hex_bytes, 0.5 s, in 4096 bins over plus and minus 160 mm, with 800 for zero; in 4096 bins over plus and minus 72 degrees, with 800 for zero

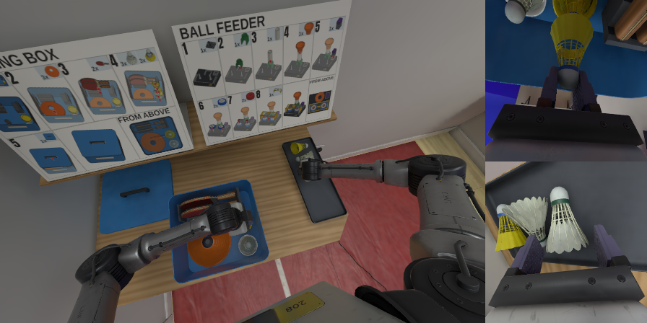R 311 804 307, 25 89 38, 21 33 -92, 75. L 12 676 65, 41 91 9, -22 1 97, 25. Base. Head -21 67. Camera 1654, 0 92 40, 100 0 0

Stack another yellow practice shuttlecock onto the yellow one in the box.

7FE7F886D8008008003DD92F802A73800800800C6E800800800800800
